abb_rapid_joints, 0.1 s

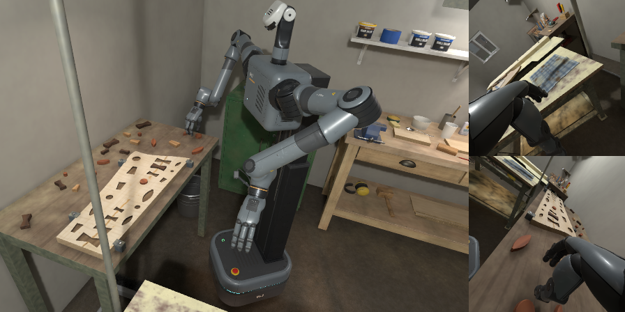R joints -64 99 -2 122 30 8 24, 293 -390 911, 0 0 -100, 77 64 0, 50, tips 16 14 123, 27 80 125, 6 80 125, -13 41 66. L joints 61 119 -103 134 -147 52 -67, 322 456 984, 0 0 -100, -60 -80 0, 96, tips 17 13 122, 29 -106 123, 6 -107 125, -18 -107 121. Torso joints 796. Base. Camera 645 1065 1725, -33 -77 -54, -94 33 11
T_ROB_R: MoveAbsJ [-64.1,98.5,-1.6,121.6,29.6,7.6,24.3], vmax, fine, tool0;
T_ROB_R: g_MoveTo 49.6;
T_ROB_R: Set_thumb [16.5,13.9,123.2];
T_ROB_R: Set_index [26.5,79.7,124.8];
T_ROB_R: Set_middle [5.6,80.3,124.7];
T_ROB_R: Set_ring [-13.1,40.6,66.4];
T_ROB_L: MoveAbsJ [61.4,119.4,-102.7,133.6,-147.1,52.4,-67.0], vmax, fine, tool0;
T_ROB_L: g_MoveTo 96.0;
T_ROB_L: Set_thumb [16.9,12.6,122.0];
T_ROB_L: Set_index [29.1,-106.0,123.5];
T_ROB_L: Set_middle [5.6,-106.9,124.6];
T_ROB_L: Set_ring [-18.0,-107.0,121.0];
Set_torso [796.4];
Set_base [0.0,0.0,0.0];

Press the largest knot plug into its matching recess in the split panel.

T_ROB_R: MoveAbsJ [-67.0,93.5,0.7,115.9,4.8,12.9,44.7], vmax, fine, tool0;
T_ROB_R: g_MoveTo 49.4;
T_ROB_R: Set_thumb [16.6,13.9,123.2];
T_ROB_R: Set_index [26.4,80.3,124.9];
T_ROB_R: Set_middle [5.6,80.5,124.8];
T_ROB_R: Set_ring [-13.4,40.9,66.1];
T_ROB_L: MoveAbsJ [61.4,119.7,-102.7,133.9,-147.0,52.4,-67.1], vmax, fine, tool0;
Set_torso [795.5];
Set_base [-0.2,0.0,0.0];
